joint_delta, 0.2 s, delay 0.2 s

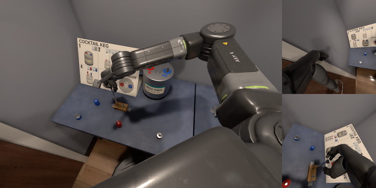R joints 88 34 -99 114 50 -64 68, 451 -41 199, 0 0 -100, 92 40 0, 30, tips 16 24 124, 24 69 125, 6 69 125, -10 40 66, -21 39 60. L joints 9 127 29 98 122 -82 24, 344 355 611, 0 0 -100, -100 0 0, 96, tips 15 12 123, 21 -106 124, 4 -106 125, -13 -107 122, -28 -104 102. Torso joints 375. Base. Head -23 54. Camera 59 -28 657, 53 -23 -81, -40 -92 0

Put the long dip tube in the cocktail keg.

R491499498497489504503495t500501501i500500500m500500500r500500500l500500500 B500500500
